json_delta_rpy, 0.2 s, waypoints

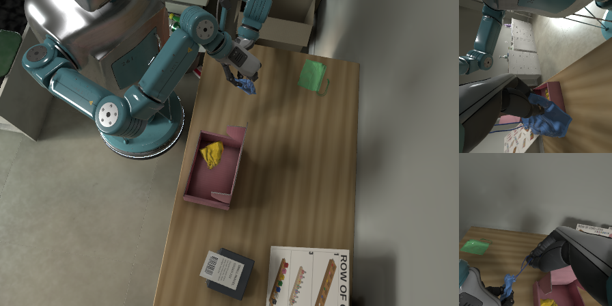R 525 105 1138, -1 37 -93, 100 3 0, 0, tips 13 46 123, 21 46 124, 4 46 125. L 483 132 990, 58 -22 -79, 35 94 -1, 0, tips 16 -41 125, 22 -54 126, 4 -46 125. Base. Camera 751 -344 1919, -14 28 -95, 76 64 8

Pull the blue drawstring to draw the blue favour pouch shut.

{"right": {"position": {"x": -1.2, "y": -27.3, "z": 0.6}, "rotation": {"roll": -4.5, "pitch": -0.9, "yaw": 6.5}, "thumb": {"thumb_x": 6.7, "thumb_y": 32.3, "thumb_z": -18.5}, "index": {"index_x": -3.3, "index_y": -22.5, "index_z": -12.5}, "middle": {"middle_x": 1.9, "middle_y": -11.0, "middle_z": -6.8}}, "left": {"position": {"x": -0.2, "y": -0.3, "z": -0.1}, "thumb": {"thumb_x": 4.4, "thumb_y": -38.3, "thumb_z": -20.5}, "index": {"index_x": -3.8, "index_y": 26.3, "index_z": -13.8}, "middle": {"middle_x": 1.4, "middle_y": 11.4, "middle_z": -7.2}}, "base": {"forward": -0.1, "left": 0.0, "turn_left": 0.0}}
